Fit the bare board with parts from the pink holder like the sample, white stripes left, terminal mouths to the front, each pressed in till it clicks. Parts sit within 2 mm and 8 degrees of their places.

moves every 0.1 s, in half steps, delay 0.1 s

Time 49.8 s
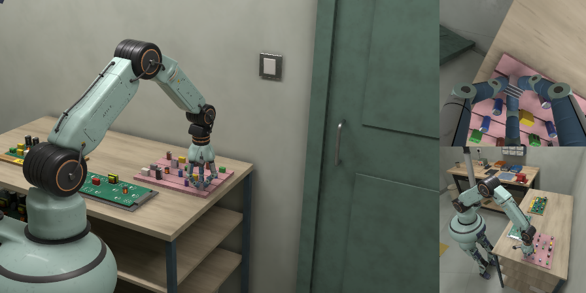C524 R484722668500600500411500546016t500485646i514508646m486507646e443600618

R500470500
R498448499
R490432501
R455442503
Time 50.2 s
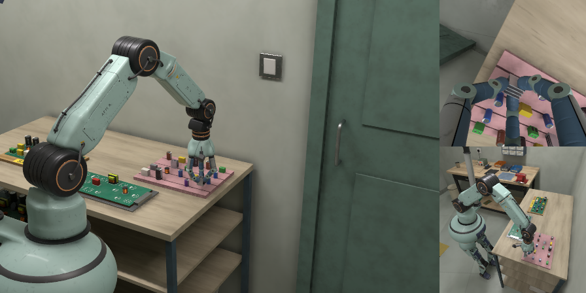C524 R483714668500600500411500546015t500485646i514508646m487507646e440594614

R413462507
R394480511
R391490509
R392496510499502502500
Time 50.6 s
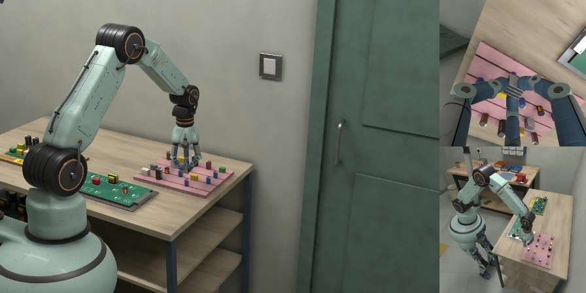C524 R465706669501600500411501546015t500485646i514508646m487507646e428586612

R392500510
R390502511
R391502509501502503500
R391504509
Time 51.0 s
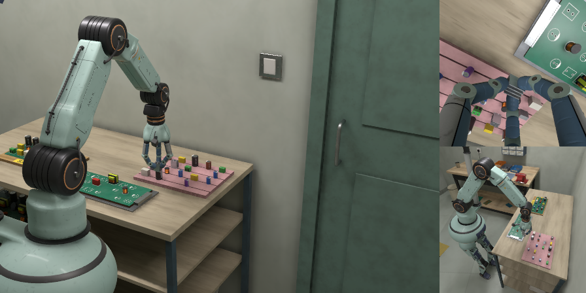C524 R441706671500600499412501547015t500485646i514508646m487507646e417582613

R395510510
R407518510
R425526508
R459530504
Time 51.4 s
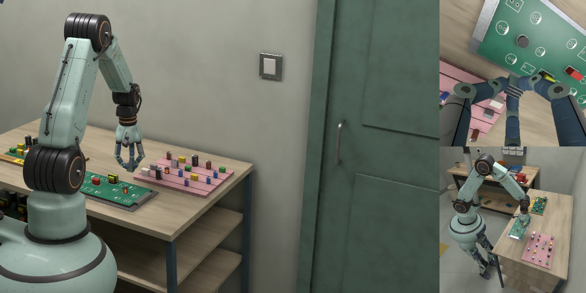C524 R419709673500600500412500548015t500485646i514508646m487507646e409582615

R487530501
R500518500
Ri490495495m511496495
hold
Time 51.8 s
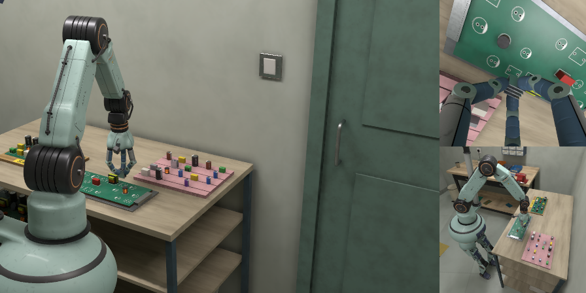C524 R416714674500600500412500548015t500485646i514508646m487507646e409584618

hold
R502512501498502499500
R502524501
R500524500
